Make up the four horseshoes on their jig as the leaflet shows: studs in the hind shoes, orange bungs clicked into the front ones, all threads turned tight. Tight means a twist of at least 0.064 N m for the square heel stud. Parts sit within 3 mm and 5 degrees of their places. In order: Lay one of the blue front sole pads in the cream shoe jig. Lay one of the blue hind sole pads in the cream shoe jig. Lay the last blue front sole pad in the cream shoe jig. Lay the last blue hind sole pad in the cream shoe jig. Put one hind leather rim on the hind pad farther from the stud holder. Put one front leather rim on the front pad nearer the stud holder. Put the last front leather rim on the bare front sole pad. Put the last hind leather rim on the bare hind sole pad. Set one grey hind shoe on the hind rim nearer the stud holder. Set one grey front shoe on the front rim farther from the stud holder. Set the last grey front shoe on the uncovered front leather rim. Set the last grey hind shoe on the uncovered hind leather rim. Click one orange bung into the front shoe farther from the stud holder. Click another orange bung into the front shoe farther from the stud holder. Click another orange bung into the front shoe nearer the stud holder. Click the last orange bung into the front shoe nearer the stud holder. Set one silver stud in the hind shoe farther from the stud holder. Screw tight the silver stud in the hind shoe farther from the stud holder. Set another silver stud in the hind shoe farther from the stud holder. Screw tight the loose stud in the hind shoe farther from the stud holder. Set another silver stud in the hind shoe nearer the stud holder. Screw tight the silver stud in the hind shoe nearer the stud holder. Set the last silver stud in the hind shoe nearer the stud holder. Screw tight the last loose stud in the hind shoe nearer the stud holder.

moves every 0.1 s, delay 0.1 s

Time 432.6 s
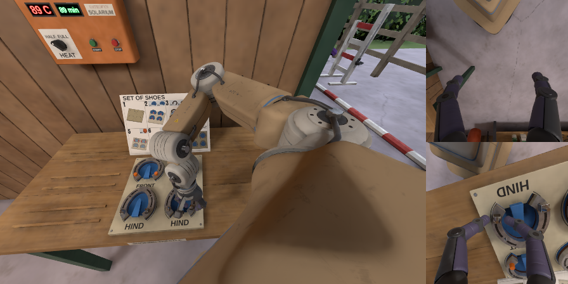C544 R483636310500600500403500523026t500478647i500521647e502542352 L399626205500600500510500401126t500574647i500427647e392531159 E444544

R501499500500455500500
R501499500500446500500e499496500
R501498500500445500500
R501498500500443500500
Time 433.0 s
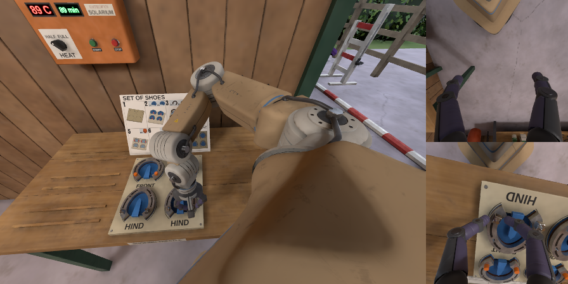C544 R483636310500600500409500459026t500478647i500521647e502541352 L399626205500600500510500401126t500574647i500427647e392531159 E444544

R501499500500442500500
R501499500500444500500e498495499
R501499500500444500500
R501499500501444500500
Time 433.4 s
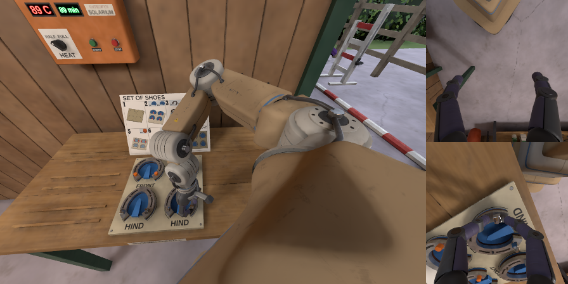C544 R483636310500600500462500407026t500478647i500521647e501539352 L399626205500600500510500401126t500574647i500427647e392531159 E444544

R501499499501442500500
R501499499500444500500e498495499
R501499500500443500500
R501499500500443500500
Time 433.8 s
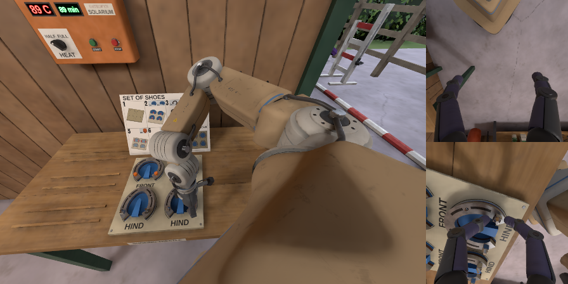C544 R483636310500600500554500416026t500478647i500521647e500538352 L399626205500600500510500401126t500574647i500427647e392531159 E444544

R501499500500444500500
R501498500500443500500
R501498499501443500500e496495498
R501499499501444500500
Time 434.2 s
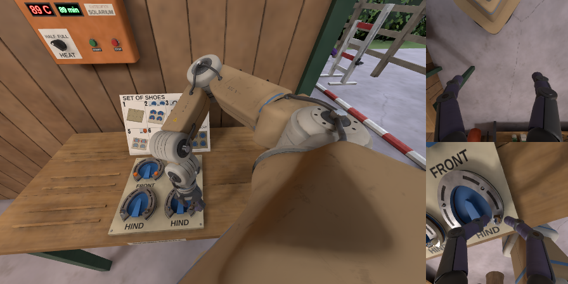C544 R483636310500600500597500476026t500478647i500521647e500537352 L399626205500600500510500401126t500574647i500427647e392531159 E444544

R501499499500443500500
R502499500500443500500e499495499 Le500500502
R502499500500444500500
R501499499500444500500
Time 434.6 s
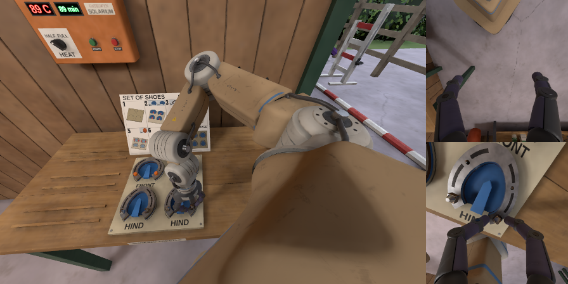C544 R483635310500600501575500566026t500478647i500521647e499534350 L399625205500600500510500401126t500574647i500427647e392530159 E444544

R501499500500447500500
R501500500500467500500
R501499500500489500500
hold
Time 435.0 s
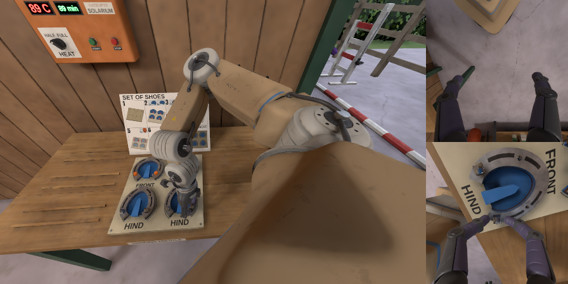C544 R483635310500600500524500597026t500478647i500521647e499534350 L399625205500600500510500401126t500574647i500427647e392530159 E444544

hold
Rt500506499i500495500
hold
Rt500506500i500495500
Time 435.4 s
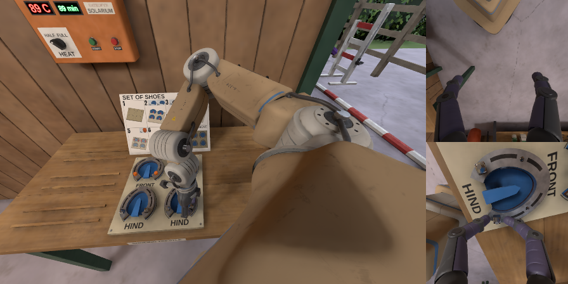C544 R483635310500600500524500597021t500481646i500519647e499534350 L399625205500600500510500401126t500574647i500427647e392530159 E444544

Rt500505500i500495500
Rt500504500i500495500
Rt500500499i500495500
Rt500502499i500498499
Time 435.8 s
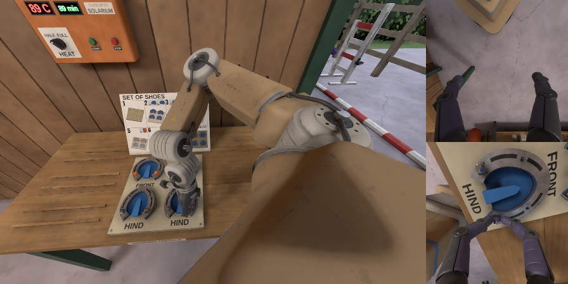C544 R483635310500600500524500597011t500486646i500513647e499534350 L399625205500600500510500401126t500574647i500427647e392530159 E444544

Rt500506498i500493497
Rt500511496i500488494
Rt500512495i500485493
R501499500500504500500
R501499500500523500500e499499500
R501499500500544500500i500485494
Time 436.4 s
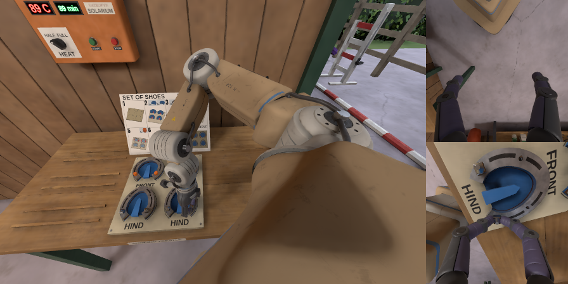C544 R483635310500600500531500595009t500487646i500513646e499534350 L399625205500600500510500401126t500574647i500427647e392530159 E444544

R501499500500553500500
R501499500500555500500
R501499500500555501500e501501501
R501499500500556501500
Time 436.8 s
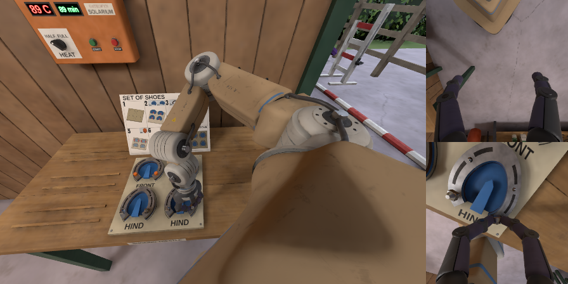C544 R483636310500600500594500535009t500487645i500513646e499536351 L399625205500600500510500401126t500574647i500427647e392530159 E444544

R501499500500555500500
R501499500500555500500
R501499500500554500500
R501499500500555500500e501502501
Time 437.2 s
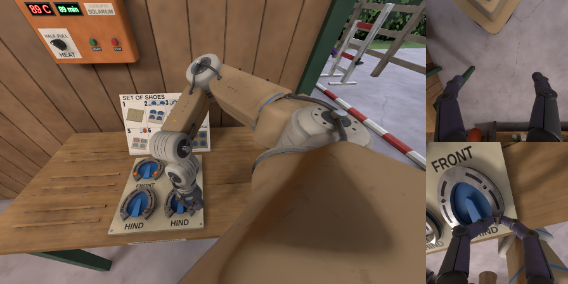C544 R483636310500600500589500454009t500487645i500513646e500538352 L399625205500600500510500401126t500574647i500427647e392530159 E444544

R501499500500555500500
R501499500500556500500
R501499500500556501500
R501499500500554501500e501502500
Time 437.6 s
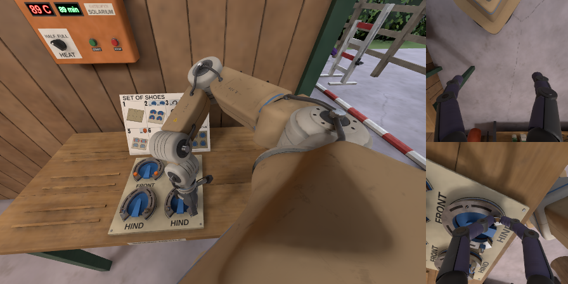C544 R483636310500600500526500403009t500487645i500513646e501539352 L399625205500600500510500401126t500574647i500427647e392530159 E444544

R501499500500555500500
R501499500500555500500
R501499499500556500500
R501499499500555500500e500502500
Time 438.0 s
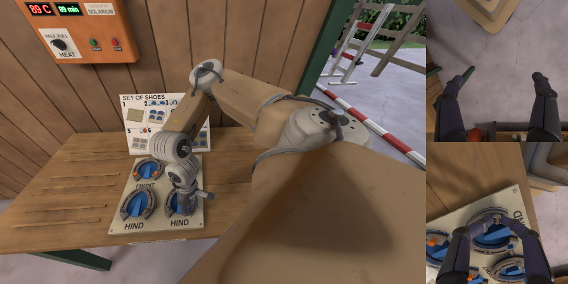C544 R483636310500600501445500416009t500487645i500513646e501540352 L399625205500600500510500401126t500574647i500427647e392530159 E444544

R501499500500555501500
R501499500500552501500
R501499500500532500500
R501499500500512500500
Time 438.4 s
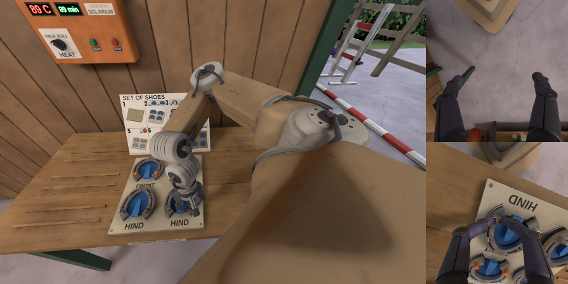C544 R483636310500600501404500470009t500487645i500513646e502542352 L399625205500600500510500401126t500574647i500427647e392530159 E444544

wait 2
Rt500505498i500492497
Rt500499500i500499500
Rt500498500i500502500
Rt500496500i500504500
Rt500494500i500506500
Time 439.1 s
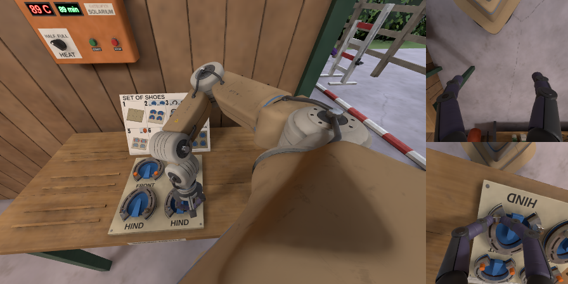C544 R483636310500600501404500472013t500485646i500515647e502542352 L399625205500600500510500401126t500574647i500427647e392530159 E444544

Rt500494500i500506500
Ri500504500
hold
R501499499500488500500e498496499
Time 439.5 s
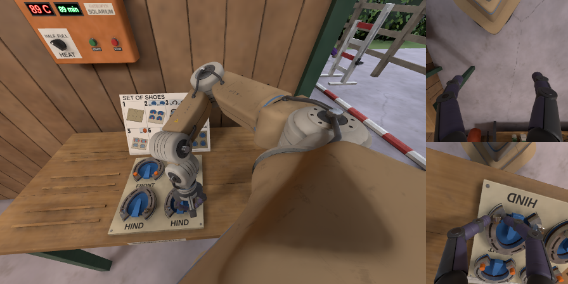C544 R483636310500600501404500472025t500479646i500520647e502542352 L399625205500600500510500401126t500574647i500427647e392530159 E444544

R501499499500468500500
R501498500500454500500
R501498500500448500500
R501498500500447500500
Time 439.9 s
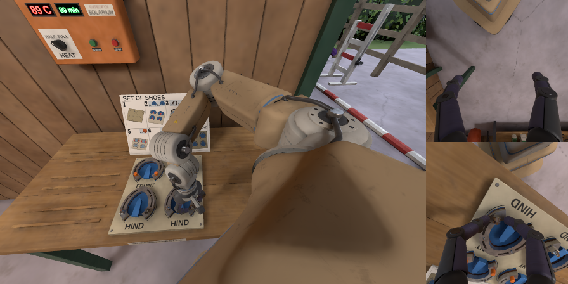C544 R483636310500600500430500428025t500479646i500521646e502541352 L399626205500600500510500401126t500574647i500427647e392531159 E444544

R501499500500448500500e498494499
R501499500500449500500
R501499500501448500500
R502499499501460500500
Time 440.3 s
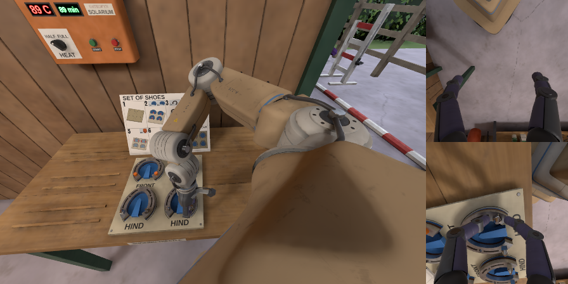C544 R483636310500600500502500400025t500479646i500521646e501539352 L399626205500600500510500401126t500574647i500427647e392530159 E444544

R502499499500481500500
hold
hold
hold
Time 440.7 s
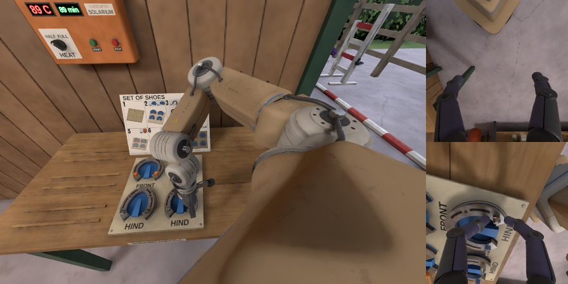C544 R483636310500600500529500404025t500479646i500521646e501539352 L399626205500600500510500401126t500574647i500427647e392530159 E444544

Rt500504500i500495500
hold
Rt500504500i500495500
Rt500504500i500495500
Rt500504500i500495500
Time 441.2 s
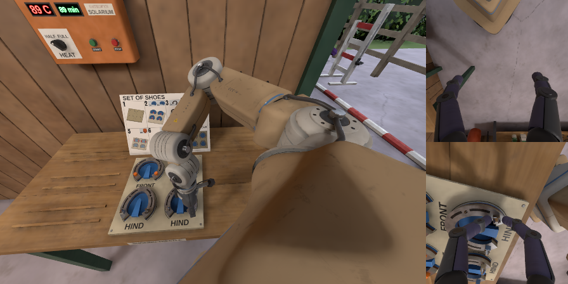C544 R483636310500600500528500404016t500483646i500516647e501539352 L399626205500600500510500401126t500574647i500427647e392530159 E444544

Rt500504500i500495500
Rt500499500i500499500
Rt500503498i500494497
Rt500508497i500488495
Rt500511496i500484493
R501499500500509500500
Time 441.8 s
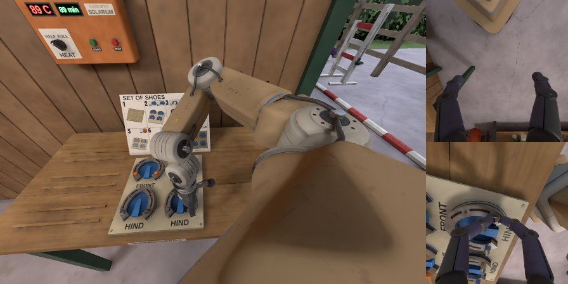C544 R483636310500600500528500404009t500486645i500512646e501539352 L399626205500600500510500401126t500574647i500427647e392530159 E444544

R501499500500525500500t500510496
R501499500500536500500
R501499500500540500500
R501499500500532500500e500498501
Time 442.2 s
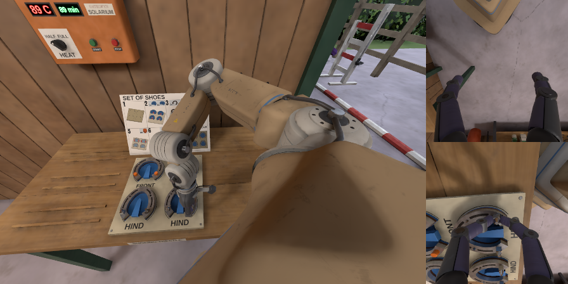C544 R483636310500600500489500401010t500486645i500512646e501540352 L399626205500600500510500401126t500574647i500427647e392530159 E444544

R501499500500515500500
hold
hold
hold
hold
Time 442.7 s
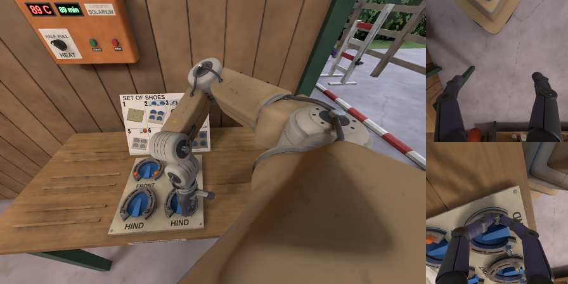C544 R483636310500600500469500405011t500486645i500513647e501539352 L399626205500600500510500401126t500574647i500427647e392531159 E444544

hold
Rt500505498i500491497
R501498500t500499500i500499500
Rt500498500i500502500
Rt500496500i500504500
Rt500493500i500507499
R501499500t500494500i500507499
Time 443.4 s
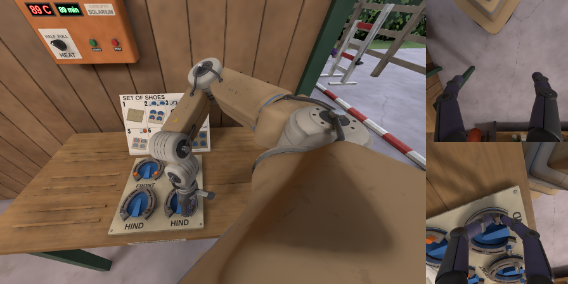C544 R483636310500600500469500405018t500482646i500517647e501539352 L399626205500600500510500401126t500574647i500427647e392531159 E444544

Rt500497500i500505500
R501497500t500495500i500506500
R502490500t500484500i500516500
R502482500500501500500
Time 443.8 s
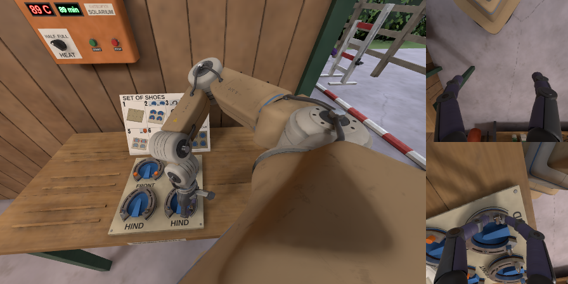C544 R483635310500600500468500405032t500476646i500524646e501538352 L399626205500600500510500401126t500574647i500427647e392531159 E444544

R502479505500503500500t500489500
R502480514500507500500i500505500
R503485530500513500500
R505492543500519500500
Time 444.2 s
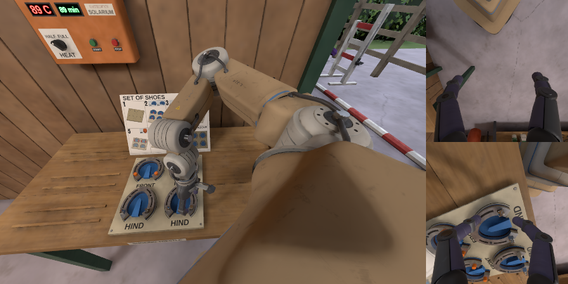C544 R483627313500600500463500407058t500462646i500537646e505533354 L399626205500600500510500401126t500574647i500427647e392530159 E444544

R505495547500521500500
R505495542500519500500
R504496529500513500500
R502497516501507500500
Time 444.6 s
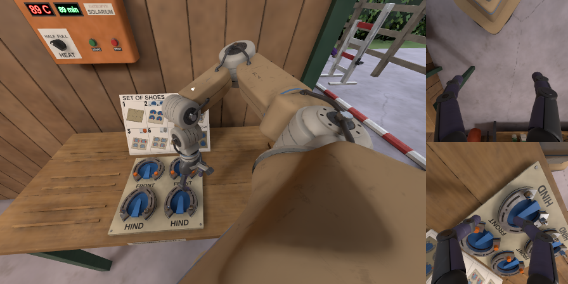C544 R485625333500600500436500423059t500462646i500537647e524531361 L399625205500600500510500401126t500574647i500427647e392530159 E444544

R501498508501504500500
hold
hold
hold
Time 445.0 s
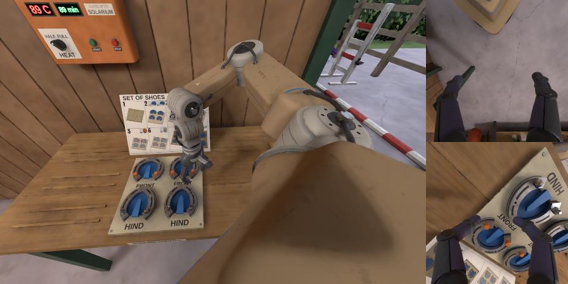C544 R485624337500600500433500426059t500462646i500538647e525531361 L399626205500600500510500401126t500574647i500427647e392531159 E444544

hold
hold
R500499499
hold
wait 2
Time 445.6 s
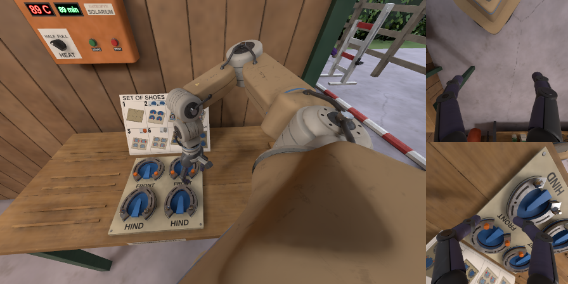C544 R485625337500600500433500426059t500462646i500538647e525531361 L399626205500600500510500401126t500574647i500427647e392530159 E444544

hold
hold
hold
hold
